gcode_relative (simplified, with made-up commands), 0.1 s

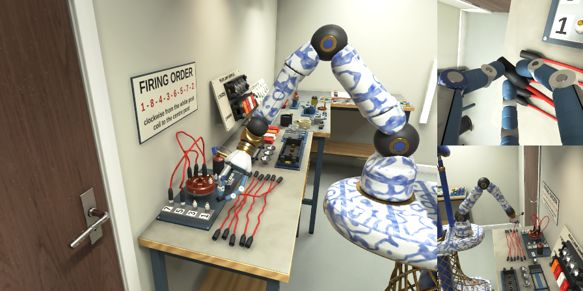R 536 146 138, 28 61 -74, -31 -67 -67, 16, tips 0 -16 147, 15 7 148, -14 7 149. Base. Camera 271 894 623, 32 -87 -37, -94 -34 -3

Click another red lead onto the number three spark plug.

G91 G1 X18.1 Y-8.9 Z-5.7 A0.5 B0.0 C-2.8 S1.1
